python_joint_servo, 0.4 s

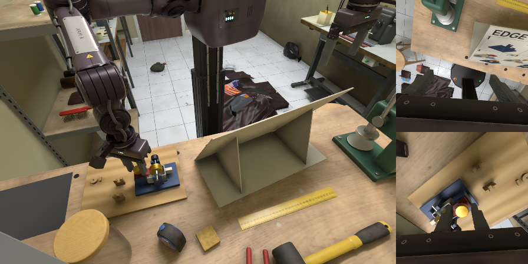R joints -45 98 28 93 -72 5 142, 395 -514 973, 0 0 -100, -68 -73 0, 35. L joints 134 29 -119 105 -76 35 160, 463 129 1184, 0 0 -100, 0 -100 0, 110. Torso joints 821. Base. Camera 799 -479 1466, -65 28 -71, 44 89 -6
right.servo_j([-0.790, 1.714, 0.483, 1.625, -1.254, 0.082, 2.479])
right.gripper.move(0.035)
left.servo_j([2.340, 0.511, -2.076, 1.831, -1.319, 0.609, 2.798])
left.gripper.move(0.110)
torso.move(0.821)
base.move(0.000, 0.000, 0.000)

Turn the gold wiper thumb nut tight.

right.servo_j([-0.752, 1.728, 0.433, 1.628, -1.242, 0.094, 2.060])
